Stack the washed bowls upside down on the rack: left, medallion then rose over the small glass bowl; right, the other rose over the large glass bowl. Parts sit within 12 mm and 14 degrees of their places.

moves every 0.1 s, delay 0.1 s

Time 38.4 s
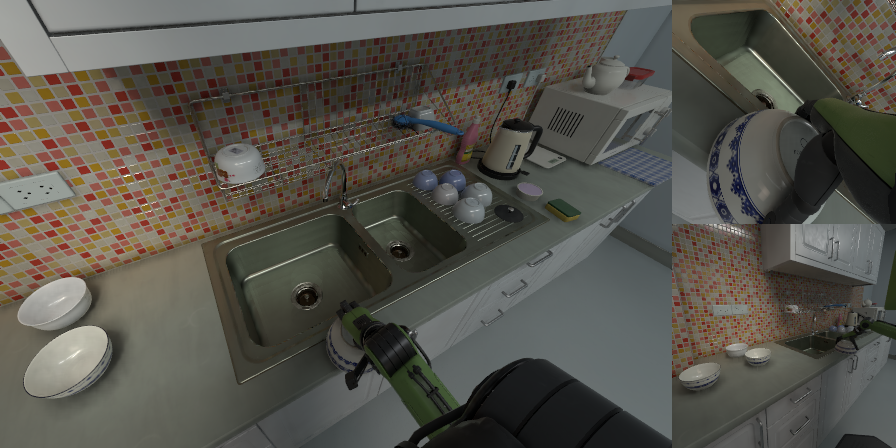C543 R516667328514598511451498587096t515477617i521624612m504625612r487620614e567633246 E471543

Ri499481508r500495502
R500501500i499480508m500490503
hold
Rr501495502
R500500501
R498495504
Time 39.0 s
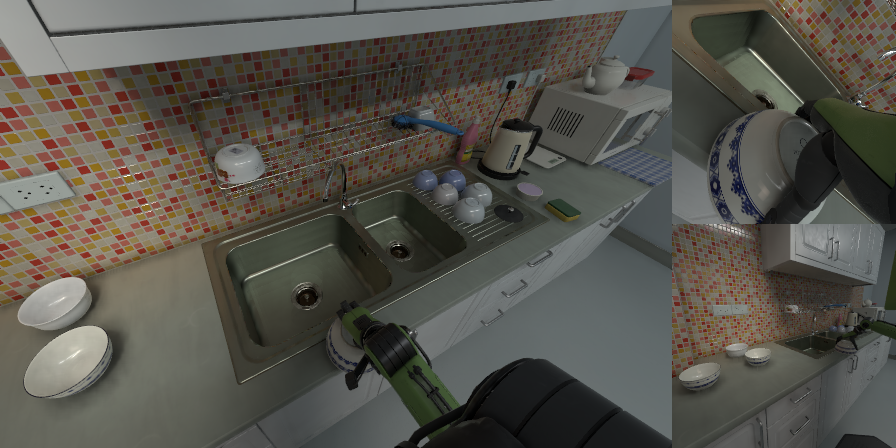C543 R516667328514598511451498587096t515481618i521624612m504624613r487619614e567633246 E471543

R495489509500501500500
R492483512500502500500
R492479513500502500500
R492478514501502500500
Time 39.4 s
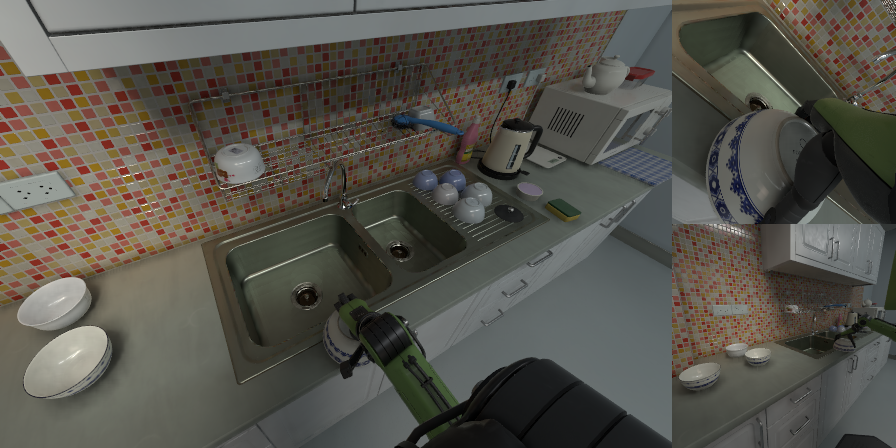C543 R514662332515598510453498588096t516481618i521624612m504623613r487618614e564634250 E471543

R492479513501502501500t500526507r500495502
R493483511500502500500
R495487509
R497492505
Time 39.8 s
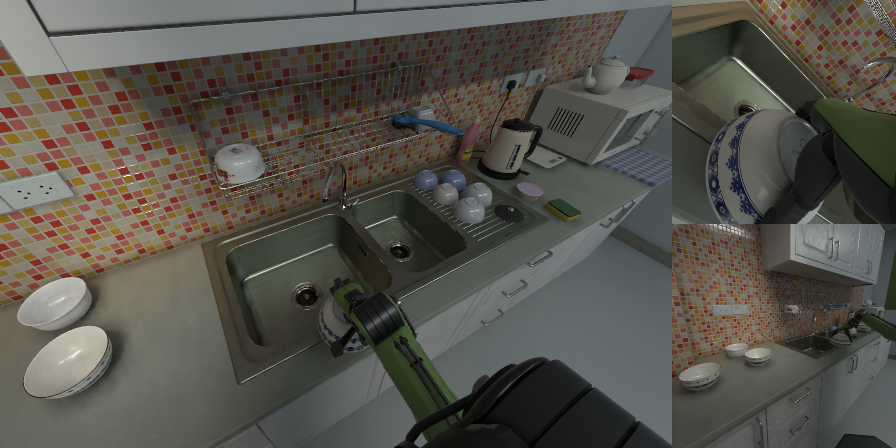C543 R511654337515598510455498589096t516481618i521624612m504623613r487618614e558636258 E471543

Rt498526507m501491503
hold
hold
hold
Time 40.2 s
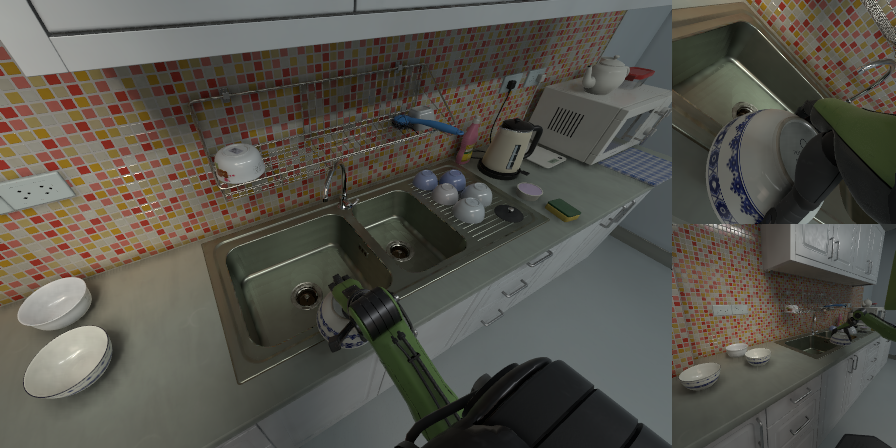C543 R510653338515598510455498589096t515481618i521624612m504623613r487618614e557636260 E471543

hold
B500500509
B500500524
R499499500 B500500542
R498499500t499525507i499480508r501495502 B500500555
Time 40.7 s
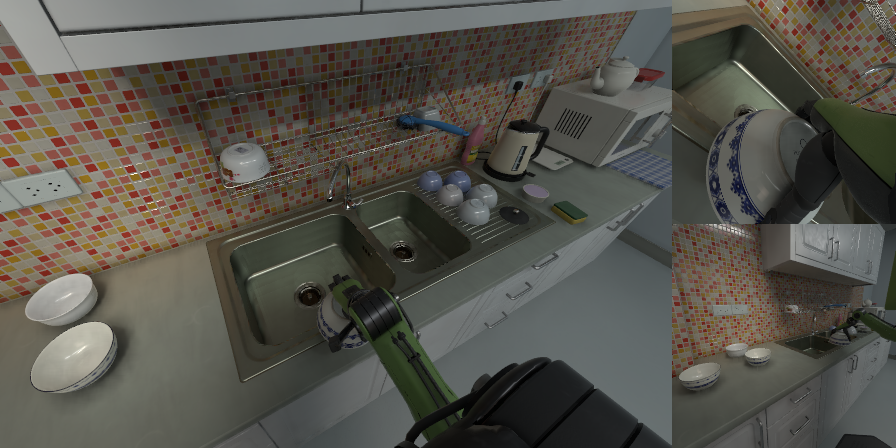C543 R510653338515598510455498589096t515481618i521624612m504623613r487618614e556636260 E471543

B500500564
R499499500 B500500568
B500500567
B500500560
